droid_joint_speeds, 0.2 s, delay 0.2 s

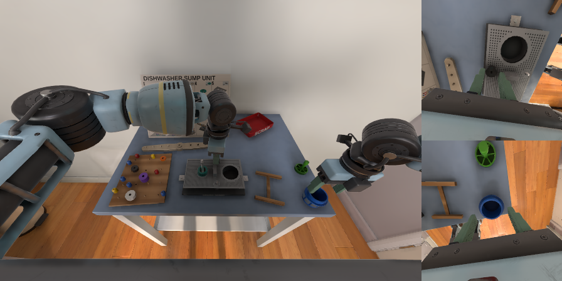R joints 127 77 -110 130 -92 83 -127, 368 -345 82, 0 0 -100, -1 -100 0, 68. L joints 117 8 -99 85 94 -82 -21, 490 -21 80, 1 1 -100, -99 13 -1, 30. Torso joints 437. Base. Head 0 46. Camera 178 0 489, 69 0 -72, 0 -100 0

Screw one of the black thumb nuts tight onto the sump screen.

[-0.01, -0.01, -0.01, -0.01, -0.01, -0.01, 0.00, 0.38, -0.01, -0.01, -0.01, -0.03, 0.02, 0.00, 1.91, 0.73, 0.003, 0.000, 0.000, 0.00, 0.00, 0.00]
